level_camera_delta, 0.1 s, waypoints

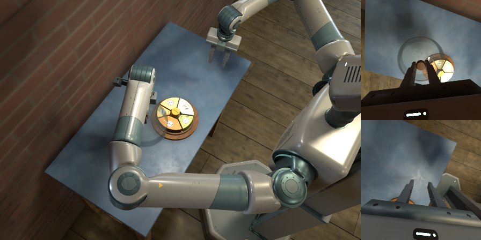R 240 1107 839, 0 100 0, 94 0 -34, 48. L -58 1065 541, 0 100 -1, 9 1 100, 31. Camera 1255, 6 89 44, 100 -7 0

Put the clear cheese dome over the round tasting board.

R500500500500501500500 L595518566501499500494
